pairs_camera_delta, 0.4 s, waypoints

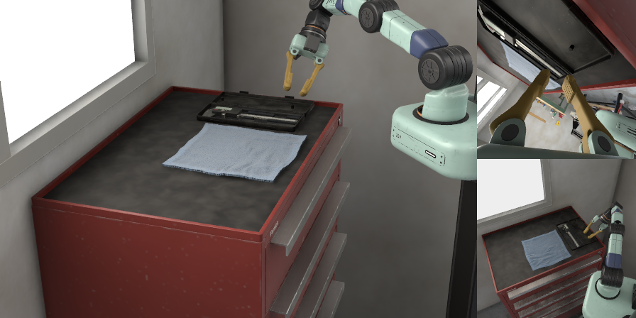R 138 -172 1900, -31 92 -23, 94 33 6, 24. Camera 693, -1 -91 -41

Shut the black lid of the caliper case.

position x=+41 y=-4 z=+21 rotation rx=-20.0 ry=+20.5 rz=+3.3
